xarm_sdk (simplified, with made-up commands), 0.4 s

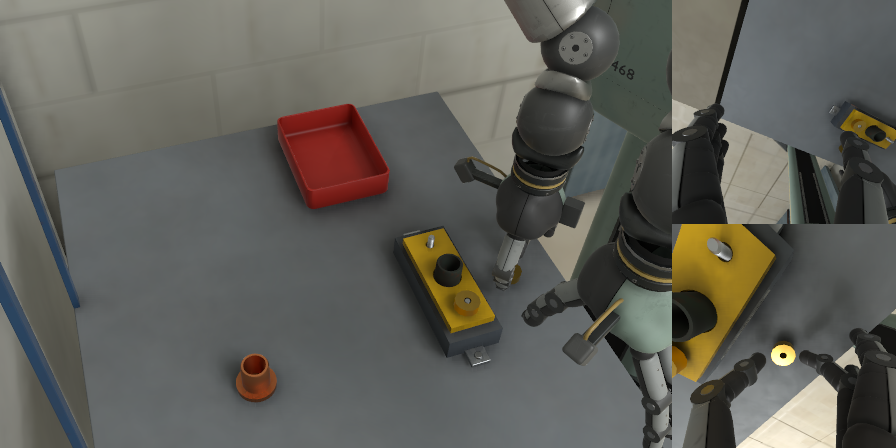R 375 4 30, 1 0 -100, -93 -37 -1, 37, tips 0 -30 144, 23 79 144, 0 25 146, -23 79 144. L 524 200 183, 0 0 -100, 0 -100 0, 126, tips 0 76 145, 23 -74 147, 0 -74 147, -23 -74 147. Base. Camera 958 329 785, -44 -50 -74, -76 65 2
right.set_servo_cartesian([375.3, 3.6, 30.0, -179.6, -0.1, -68.4])
right.set_gripper_position(253)
right.move_thumb(0.0, -30.0, 144.3)
right.move_index(23.0, 79.0, 144.2)
right.move_middle(0.0, 25.2, 145.5)
right.move_ring(-23.0, 79.0, 144.2)
left.set_servo_cartesian([523.5, 200.2, 183.1, 180.0, 0.2, 0.0])
left.set_gripper_position(850)
left.move_thumb(0.0, 75.7, 144.9)
left.move_index(23.0, -74.0, 146.6)
left.move_middle(0.0, -74.0, 146.6)
left.move_ring(-23.0, -74.0, 146.6)
base.move(0.0, 0.0, 0.0)

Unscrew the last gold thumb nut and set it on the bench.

right.set_servo_cartesian([395.1, 7.5, 66.4, -179.7, -0.1, -82.8])
right.set_gripper_position(254)
right.move_thumb(0.0, -27.8, 145.2)
right.move_index(23.0, 101.4, 130.5)
right.move_middle(0.0, 26.7, 146.5)
right.move_ring(-23.0, 100.4, 130.5)
left.set_servo_cartesian([523.4, 200.2, 183.2, 180.0, 0.1, 0.0])
base.move(0.1, -0.2, 0.0)
